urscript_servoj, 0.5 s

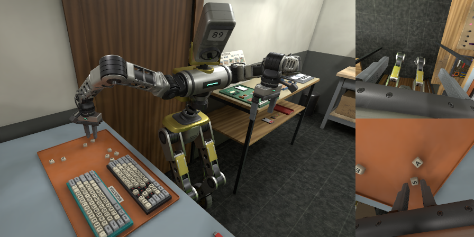R joints 151 58 65 110 70 54 -126, -116 -547 38, 0 0 -100, -68 -73 0, 25. L joints 111 16 -84 91 -69 101 -102, 398 13 243, 0 0 -100, 0 -100 0, 110. Torso joints 380. Base. Camera 822 -720 619, -71 52 -47, 57 82 4
servoj([2.6314, 1.0125, 1.1292, 1.9283, 1.2248, 0.9371, -2.2032]) # right
rq_move(197) # right
servoj([1.9331, 0.2784, -1.4597, 1.5854, -1.2128, 1.7658, -1.7770]) # left
rq_move(0) # left
set_torso([0.380])
set_base([0.000, 0.000, 0.0000])

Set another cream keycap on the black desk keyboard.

servoj([2.6516, 1.0486, 1.1556, 1.9209, 1.2596, 0.8900, -2.2223]) # right
set_base([0.000, 0.000, -0.0002])
